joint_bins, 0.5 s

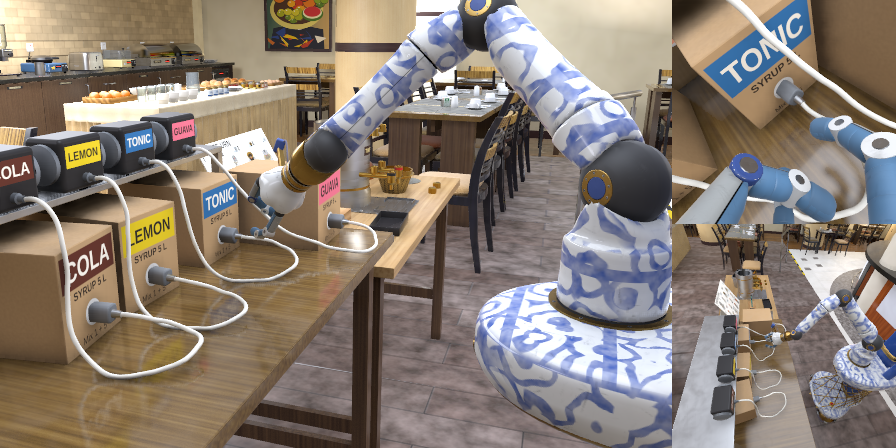R joints 41 47 39 103 -130 34 -102, 701 -176 921, 73 -33 -59, -68 -41 -61, 48, tips 0 28 102, 29 17 147, -30 17 147. Torso joints 511. Base. Camera 102 902 1252, 36 -89 -28, -93 -37 0

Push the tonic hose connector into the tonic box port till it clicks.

132 119 132 140 127 130 133 86 128 128 128 128 128 128 128 128 128 128 128 128 128
